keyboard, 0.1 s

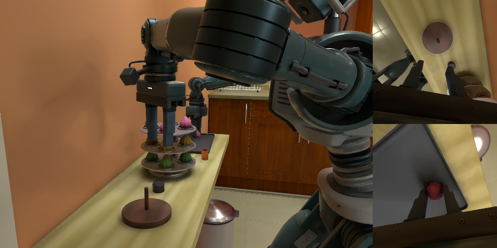R 46 302 1223, 1 100 -1, 47 0 88, 31. L -55 158 591, -1 100 1, -66 -2 75, 46. Base. Camera 1188, 0 21 98, 100 -1 0

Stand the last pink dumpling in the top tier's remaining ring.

R> r9 s1 x1
